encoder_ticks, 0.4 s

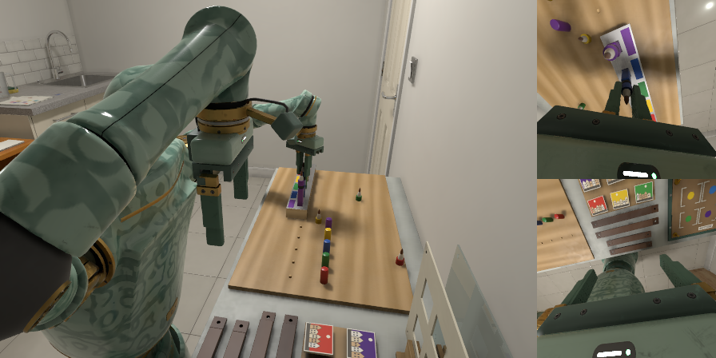R joints 157 40 -88 107 -95 139 -157, 377 -164 341, 0 0 -100, 0 -100 0, 110. L joints 105 87 -68 114 151 -137 137, 424 446 132, 0 -1 -100, -83 55 0, 18. Torso joints 164. Base. Camera 512 -562 590, -18 88 -43, 98 19 -1
3833,2499,1049,3263,964,3634,260,110,3244,3041,1272,3350,3763,484,3609,18,164,0,0,2048

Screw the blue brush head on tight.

3833,2499,1050,3263,964,3634,260,110,3201,3041,1317,3355,3760,480,3037,12,164,0,0,2048
